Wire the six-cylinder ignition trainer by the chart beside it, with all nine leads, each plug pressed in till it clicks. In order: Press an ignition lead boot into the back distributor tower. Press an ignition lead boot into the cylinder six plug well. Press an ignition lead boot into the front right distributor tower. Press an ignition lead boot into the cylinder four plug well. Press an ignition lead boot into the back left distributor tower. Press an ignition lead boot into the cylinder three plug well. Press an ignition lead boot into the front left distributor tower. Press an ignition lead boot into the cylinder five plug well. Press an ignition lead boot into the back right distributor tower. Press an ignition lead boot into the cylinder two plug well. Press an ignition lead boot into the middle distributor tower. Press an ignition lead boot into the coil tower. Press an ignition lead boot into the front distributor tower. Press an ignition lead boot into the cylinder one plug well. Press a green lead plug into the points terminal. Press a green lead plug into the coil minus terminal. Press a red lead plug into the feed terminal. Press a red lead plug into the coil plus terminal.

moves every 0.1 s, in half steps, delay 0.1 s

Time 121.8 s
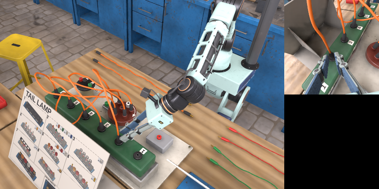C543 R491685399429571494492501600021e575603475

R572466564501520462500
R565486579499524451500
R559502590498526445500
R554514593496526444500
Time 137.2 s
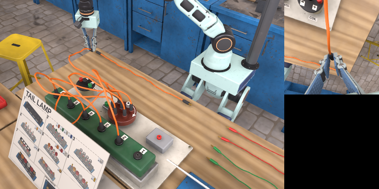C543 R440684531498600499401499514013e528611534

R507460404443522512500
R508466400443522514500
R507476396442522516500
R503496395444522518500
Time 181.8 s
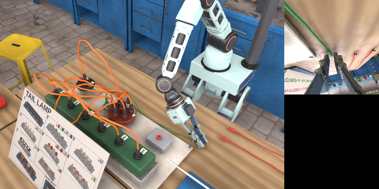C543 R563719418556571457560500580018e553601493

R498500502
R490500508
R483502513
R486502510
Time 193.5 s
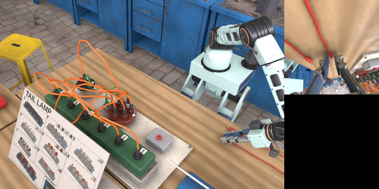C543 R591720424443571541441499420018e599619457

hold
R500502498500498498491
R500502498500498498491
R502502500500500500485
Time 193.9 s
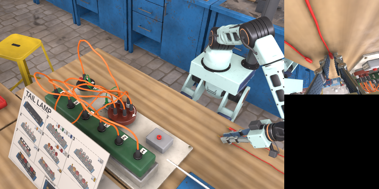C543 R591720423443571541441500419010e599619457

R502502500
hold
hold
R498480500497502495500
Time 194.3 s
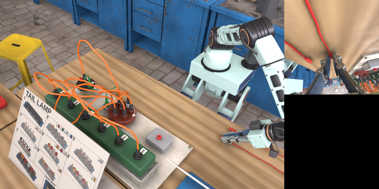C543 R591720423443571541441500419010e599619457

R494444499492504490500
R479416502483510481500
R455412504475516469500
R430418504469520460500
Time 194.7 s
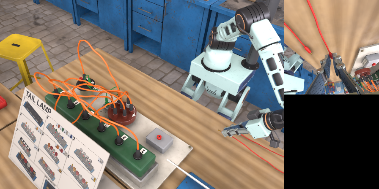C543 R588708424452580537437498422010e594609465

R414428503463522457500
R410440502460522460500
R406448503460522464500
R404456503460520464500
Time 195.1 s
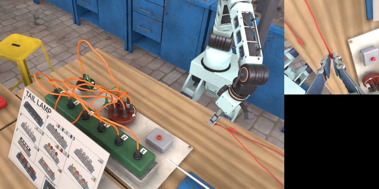C543 R567691424488598513424499435010e578589496

R400460502457520466500
R398464504455522468500
R398470504455522469500
R396482504452520471500
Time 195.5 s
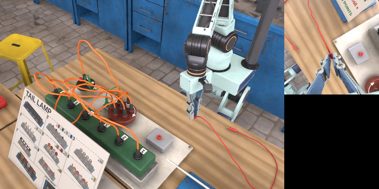C543 R545684425512597480415500448010e574585512

R394496501450520473500
R397516498448522474500
R404540489447522478500
R431556479456518484500
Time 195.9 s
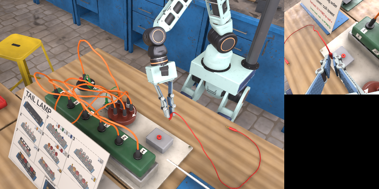C543 R523687424524579443408500462010e559589519

R468560472475512491500
R497546473
R509524485
hold
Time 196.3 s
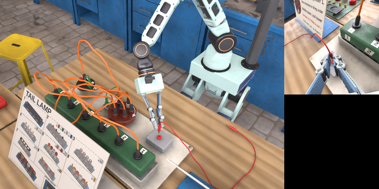C543 R518696420523571433406500467010e549594520

hold
hold
hold
hold
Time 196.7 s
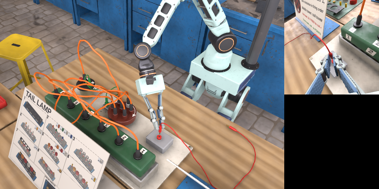C543 R519696419523571433406500467010e549594519

hold
hold
R500510500498500500500
R500520502
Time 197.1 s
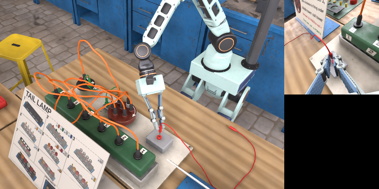C543 R519697419523571433406499466010e548595519

R500520502498500498500
R500514502
R498514500
R500516500
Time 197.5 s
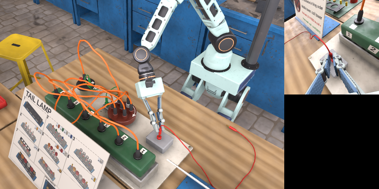C543 R519700420524570433406500466010e546596519

hold
R502506500
hold
hold
R502512500
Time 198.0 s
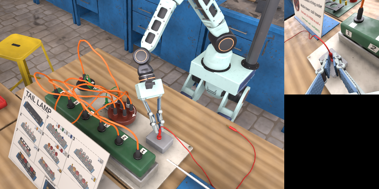C543 R518702420524570432406500467010e544597519

R502522502
R500522502
R500522502
hold
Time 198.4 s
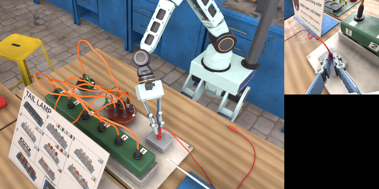C543 R518704420524569432406500467010e542599520

hold
R502506500
R502498500
R502496500
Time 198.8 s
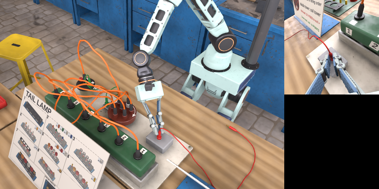C543 R518704420524569432406500467010e542599520

hold
hold
R500496502500500500515
R500496502500500500507
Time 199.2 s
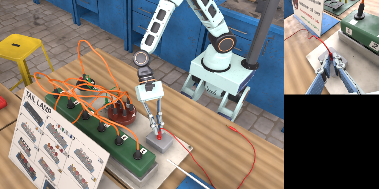C543 R518704420524570433406500467010e543598519

hold
hold
R496492509
R493472525
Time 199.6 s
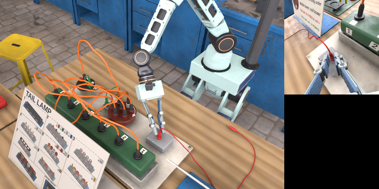C543 R519704420524570433406500467017e543598519

R507452538506498503500
R538434539519492507500
R570432527532488512500
R594444509542484516500
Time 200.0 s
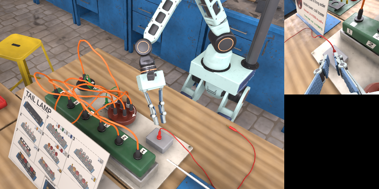C543 R521694427523575438406499465017e555590521

R609460495544484518500
R612472490543484520500
R616480488543484522500
R616490486543484522500
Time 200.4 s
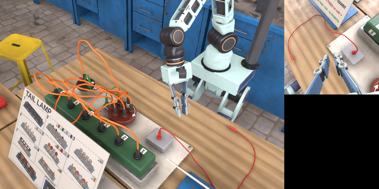C543 R546684427516594469412499453017e578583516

R614500486540484524500
R610506485539484523500
R610510485538484525500
R612516486538486525500
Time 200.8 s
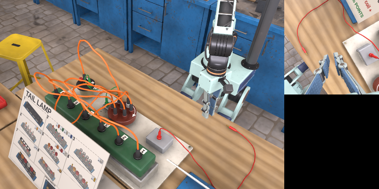C543 R568684425502600496417499444017e581584509

R612520488536486527500
R610522489534486528500
R612526490534484528500
R612532488534484528500
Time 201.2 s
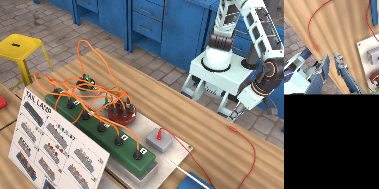C543 R595688422477594525425499434017e588596480

R609540491533486530500
R604550496531484532500
R579558502526486527500
R539560509519490520500
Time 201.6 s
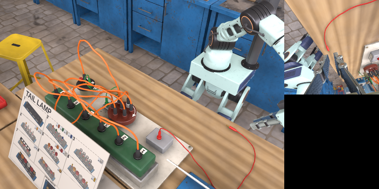C543 R618697421453578542433499426017e607617459

R506546509510496510500
R499524506
hold
hold
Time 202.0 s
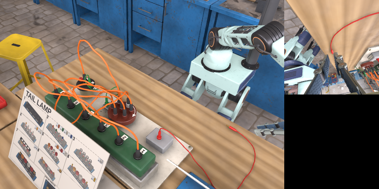C543 R621705422446571546435500424017e611622456

hold
R471514525
R440530550500502500500
R428538560500504500500
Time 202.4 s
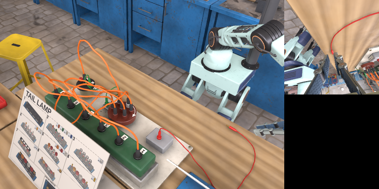C543 R617707426446571546435500424017e606618458

R435542557500506500500e452472516
R454542542
R469542525
R488532510
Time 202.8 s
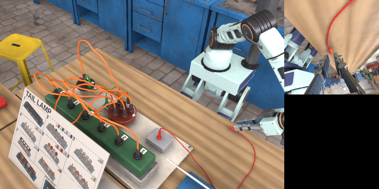C543 R605715436447571547433499426017e600614460

R497520504
R500508500
hold
hold
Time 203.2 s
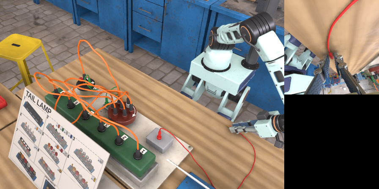C543 R603720437448571547433499426017e599616459

R500502500500500500492
R500502500500500500492
R500502498500500500492
R500500498500500500495
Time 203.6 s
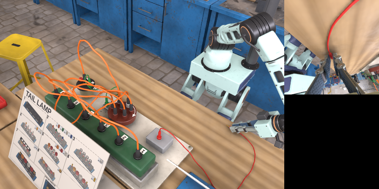C543 R604720437448571547433500426010e599616459

R500500500498500500495
R500500500498500500495
R496480501498500498500
R491444503497502495500
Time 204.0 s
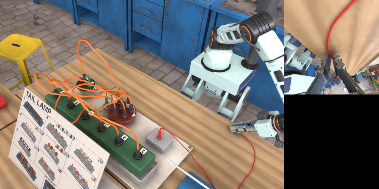C543 R603719437448572547433499426010e599614460

R469420513492508490500
R432418526485512483500
R402430535481514480500
R387444541479516480500
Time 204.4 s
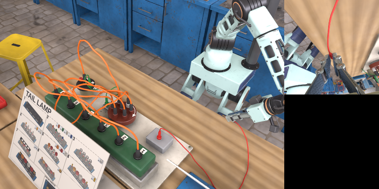C543 R593704441458580542429499430010e592602472

R387460543479516480500
R387468543479514482500
R385472542479514484500
R385474542477514484500
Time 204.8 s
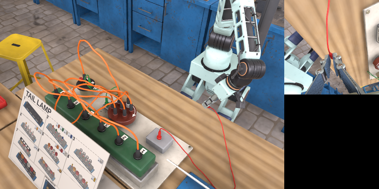C543 R565695451476592530420499440010e583585504

R378474545475516483500
R380474545475514483500
R380474545474514485500
R380476543474514487500
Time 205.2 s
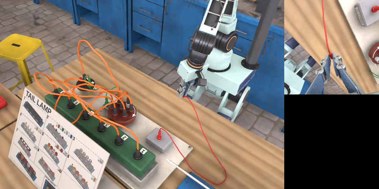C543 R538689461492599513414500449010e585581519

R382476544474514487500
R380476545474514487500
R380478545474514489500
R380480545472514489500
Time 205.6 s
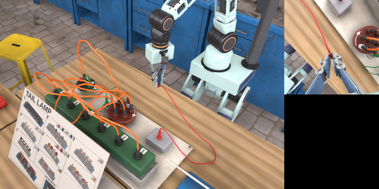C543 R512684470503600493409500459010e577582521

R382482546472516489500
R380484545471516491500
R380486545471514493500
R382488544471514493500
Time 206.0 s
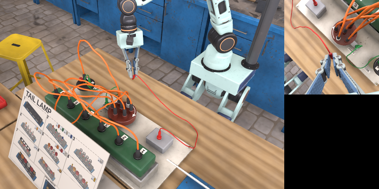C543 R489680479509596474405500468010e565586523

R380488545471516493500
R380492545469516494500
R380494543469516494500
R379496541469516494500
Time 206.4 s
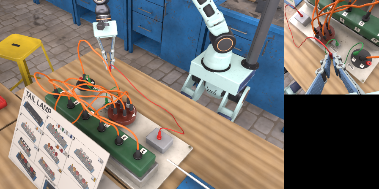C543 R463677489510587452402500478010e544596529

R382506536468516496500
R386516526470516499500
R399526516474514499500
R436540497484510499500
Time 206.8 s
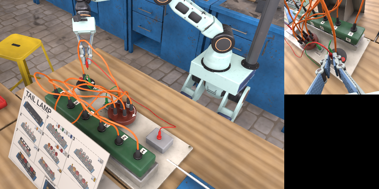C543 R438679496507574434401500489010e523618539

R469542480
R491524480498502502500
hold
hold
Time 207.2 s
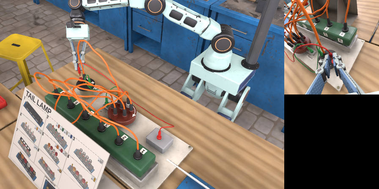C543 R432686494505570429400499492010e516631541

hold
R500512500
R500520502498500500500
R500520502
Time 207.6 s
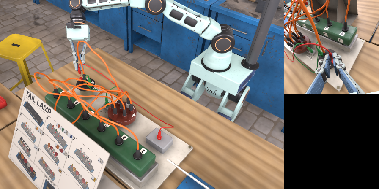C543 R432687494505570429400499492010e516631541

R500512502
R500512500
R500516500
hold
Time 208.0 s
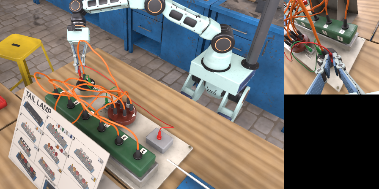C543 R432690495505570429400499492010e515632541

R500508500
hold
hold
R500512500
R500522500
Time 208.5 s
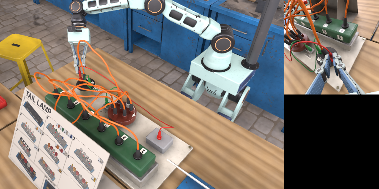C543 R432691495505570428400499492010e515632541

R500524500
R500522500
hold
hold
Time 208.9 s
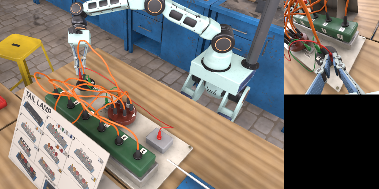C543 R432694495505569428400498492010e515633542

R500504500
R500498500
R500496500
hold
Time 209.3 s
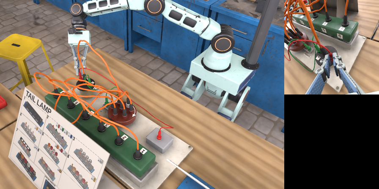C543 R432694495505570428400499492010e515632542

hold
R500496500500500500514
R500496500500500500512
hold
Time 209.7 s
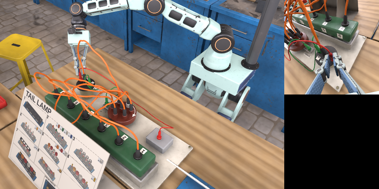C543 R432693495505570429400499492019e515632541

hold
R498492510
R497476526
R503456551
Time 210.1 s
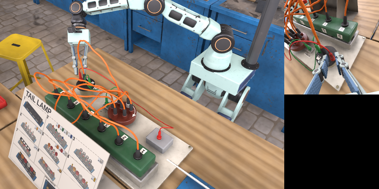C543 R431691497505570429400499492022e515632542

R511436575502500500500
R527428588504500499500
R544432593506500499500
R552450583
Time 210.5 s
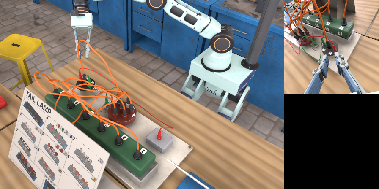C543 R437677515505572431400499492022e520625550

R548464563
R531482540502498498500
R515492517
hold
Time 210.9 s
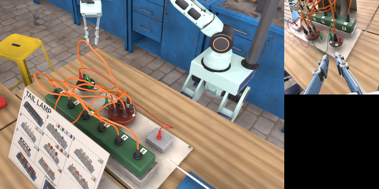C543 R444671525505573432400499492022e526618553

hold
hold
hold
hold
R498502500
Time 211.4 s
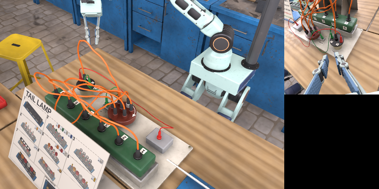C543 R444671525505573432400500492022e526618553

hold
hold
hold
hold
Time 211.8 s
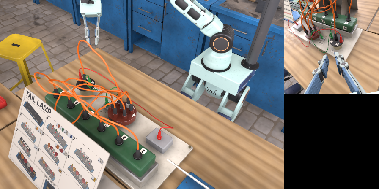C543 R444672525506573432400500492022e525618553

hold
hold
hold
hold
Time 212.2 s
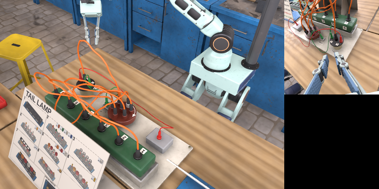C543 R444672525505573432400500492022e525618553

hold
hold
hold
hold
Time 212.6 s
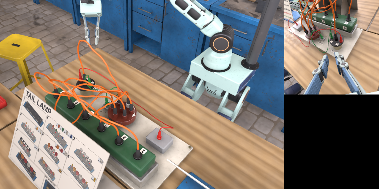C543 R444672525505573432400500492022e525618553

done
